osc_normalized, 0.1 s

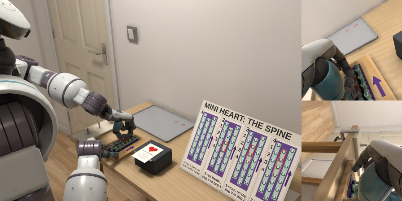R 462 191 29, 76 20 -62, -20 98 7, 43, tips 13 15 151, 21 103 153, 8 55 93. L 574 223 43, 5 -4 -100, -97 -22 -4, 0, tips 23 -51 132, 29 -64 135, 9 -56 79. Camera 20 -893 832, 48 76 -44, 83 -55 -5

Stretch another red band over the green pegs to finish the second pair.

[0.000, 0.000, 0.000, 0.000, 0.000, 0.000, 0.30, 0.000, 0.000, 0.000, 0.000, 0.000, 0.000, 0.000, 0.000, 0.000, 0.013, 0.004, 0.000, 0.000, 0.000, 0.000, 0.99, 0.000, 0.000, 0.000, 0.000, 0.000, 0.000, 0.000, 0.000, 0.000]
